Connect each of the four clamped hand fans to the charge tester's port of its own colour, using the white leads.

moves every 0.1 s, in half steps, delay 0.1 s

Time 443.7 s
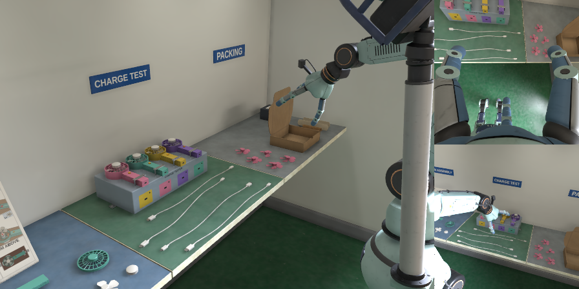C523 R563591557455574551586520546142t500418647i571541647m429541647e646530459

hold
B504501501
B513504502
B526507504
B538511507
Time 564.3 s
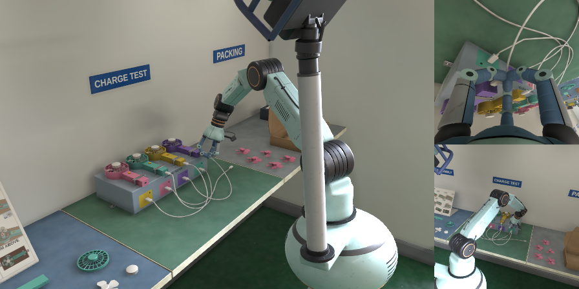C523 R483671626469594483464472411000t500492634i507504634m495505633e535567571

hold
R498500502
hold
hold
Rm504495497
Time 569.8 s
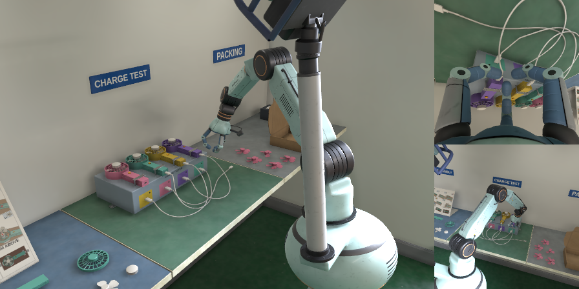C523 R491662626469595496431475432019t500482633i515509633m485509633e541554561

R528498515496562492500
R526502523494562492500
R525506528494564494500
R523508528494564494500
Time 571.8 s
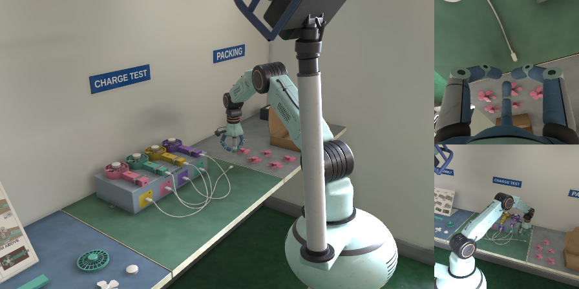C523 R514676650502600502501498600019t500482633i515509633m485509633e540573578

R504514504498524502500
R502508502
hold
R500500500500500500500
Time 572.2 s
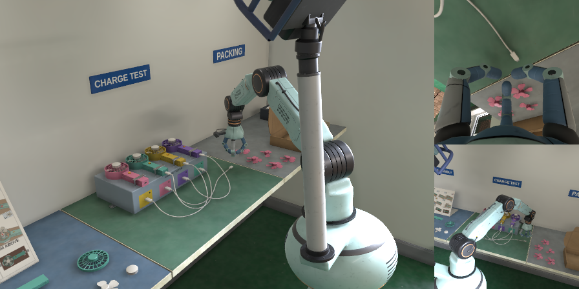C523 R514679651501600500516500599019t500482633i515509633m485509633e540575579

hold
hold
R490526496500502500500
R480550490500506500500
R474562489500508502500
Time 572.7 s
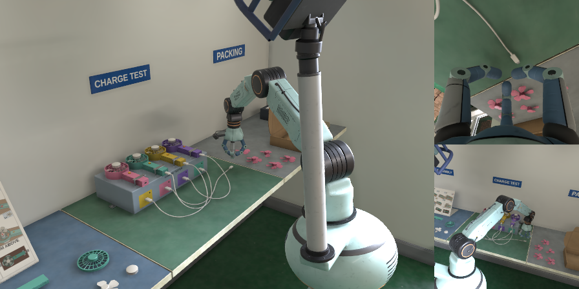C523 R512684650501600500518500598019t500482633i515509633m485509633e539578580

R476562488500508502500
R484554492
R494540498
R500526500
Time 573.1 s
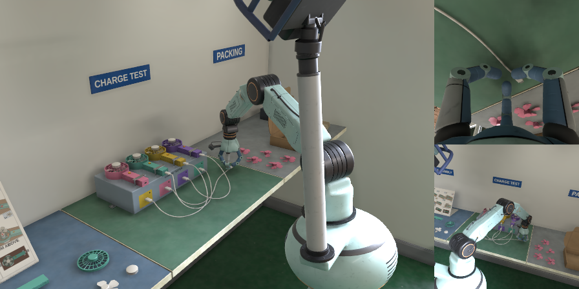C523 R509696648500600500521500598019t500482633i515509633m485509633e536584582

R502516502
R502510502
R500508502
R500504500
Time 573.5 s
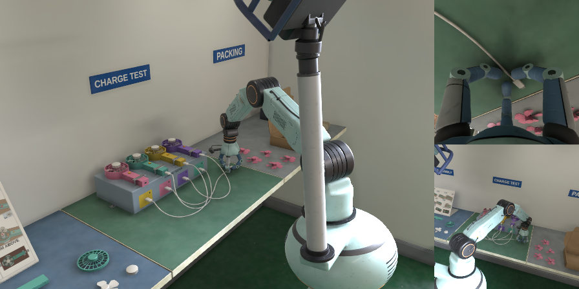C523 R509699649500600500521500598019t500482632i515509633m485509632e536586583

R500502500
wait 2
Rt500505500i496497500m504498500
hold
R500502500i496497500m504498500
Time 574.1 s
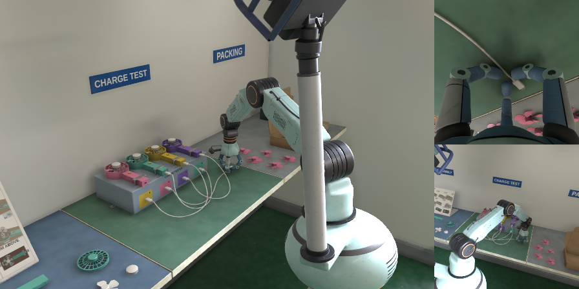C523 R509699649500600500521500598015t500485632i513508633m486508632e536586583

Rt500504500i496498500m504497500
Rt500504500i496498500m504498500
R500504500t500504500i496498500m504498500
Rt500504500i496497500m504498500
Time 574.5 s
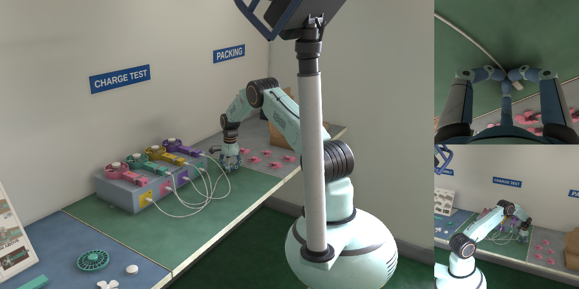C523 R509699649500600500521500598004t500490632i509505633m492505632e536586583

R500502500t500504500i496497500m504498500
Rt500505500i496497500m504498500
Rt500500499i499499499m505497499
Rm506497499
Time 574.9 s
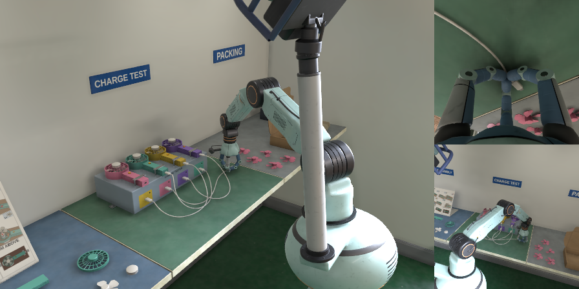C523 R509699649500600500521500598001t500492634i508505634m493504634e536586583

hold
R500502498t500502499i497499498m502499498
Rt500510494i487494490m511494490
Rt500517488i477488479m520489479
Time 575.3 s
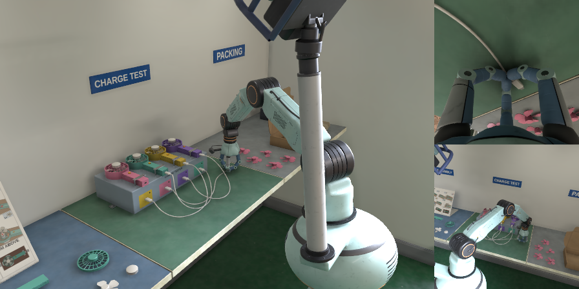C523 R509699648500600500521500598001t500491633i510504634m495503634e536586582

R500502500t500518485i475487475m523487475
R500502500
Rt500517485m523487475
R500502500t500516487i477488478m521488478
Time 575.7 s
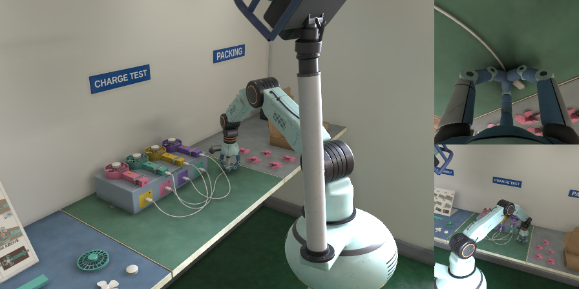C523 R509699648500600500521500598000t500493632i508504633m495503633e536586582

Rt500514489i479489481m519489481
Rt500510492i484491486m515491486
R500504500t500512490i481490483m518490483
Rt500514488i479489480m520489480
R500502500t500516487i477487477m522488477
Rt500518484i475486473m524487473
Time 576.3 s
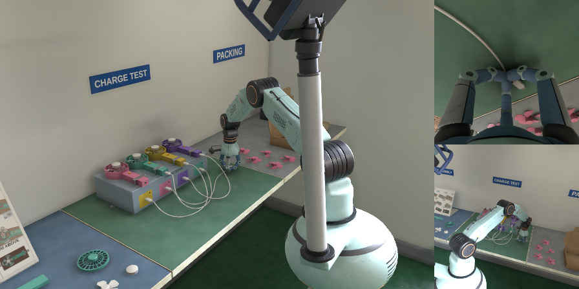C523 R509699648500600500521500598000t500493632i508504633m495503633e536586582

Rt500519483i473486471m526486471
hold
hold
R500486500
R502470498500498500500
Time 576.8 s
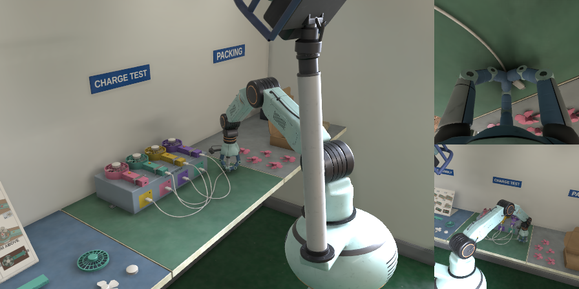C523 R509698648500600500521500598000t500494632i508504633m495503633e536585582

R512464486500490500500t500516486i477487476m523487476
R525468471502482500500t500513490i480489482m519490482
R543470455504468500500t500509493i485492488m515492488
R557468437504454500500m514492488
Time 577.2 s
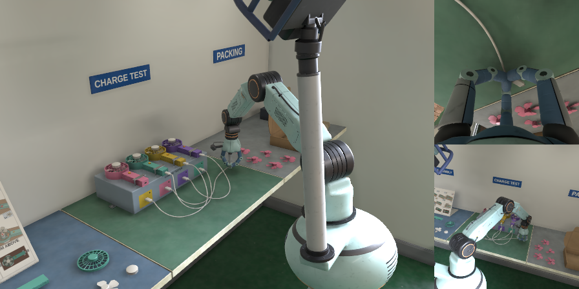C523 R513692644499600501511499599000t500493632i508504633m495503633e539574578

R556466421504446500500t500510492i484491486m515492486
R548468411506442500500t500513490i481490483m518490483
R526472403506440500500t500514488i479489480m520489480
R504476396504440500500t500516487i477488477m522488477
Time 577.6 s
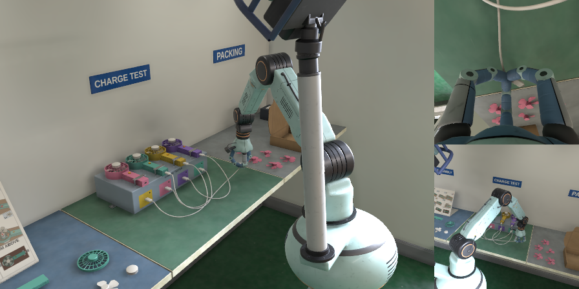C523 R524684624497600506465493593000t500493632i508504633m495503633e544556565

R486480394502442502500t500518484i475486473m524487473
R474482392502444504500t500520482i473485470m526486470
R470484397504446504500
R464484399504448502500
